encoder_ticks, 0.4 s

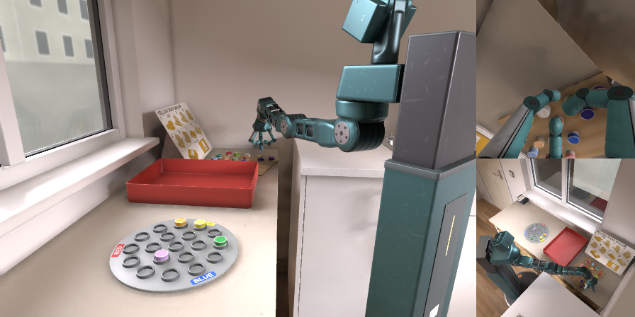R joints 15 78 32 -11 -65 -166, 741 -207 876, 10 -5 -99, -87 49 -11, 10, tips 0 0 152, 17 10 112, -17 10 112. Torso joints 447. Base. Camera -394 735 1239, 79 -55 -27, -58 -82 -1
2224,2931,2413,1923,1313,163,10,0,0,152,17,10,112,-17,10,112,447,0,0,2048

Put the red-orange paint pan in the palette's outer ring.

2193,2934,2405,1924,1318,163,10,0,0,152,17,10,112,-17,10,113,447,0,0,2048
